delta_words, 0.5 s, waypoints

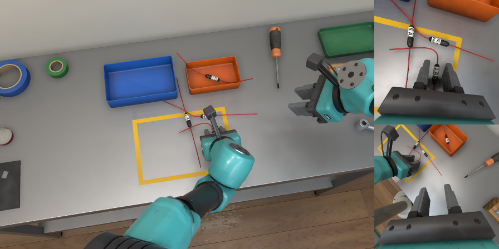R 260 720 323, -55 79 26, 43 1 90, 34. L 74 888 295, -13 78 61, 98 0 20, 30. Camera 910, 0 94 35, 100 0 0

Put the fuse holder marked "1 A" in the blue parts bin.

R right 0 ccw 1 L right 0 tipaway 0 close 30
